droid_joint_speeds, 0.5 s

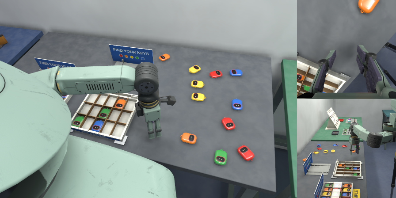R joints -67 101 81 139 76 88 -12, 537 -21 55, 0 0 -100, -86 -50 0, 52. Torso joints 616. Base. Camera 117 -201 736, 60 26 -75, 30 -95 -9

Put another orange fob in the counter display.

[0.73, -0.02, 0.12, -0.21, 0.10, -0.03, 0.47, 0.56, -0.001, 0.000, 0.000, 0.000]
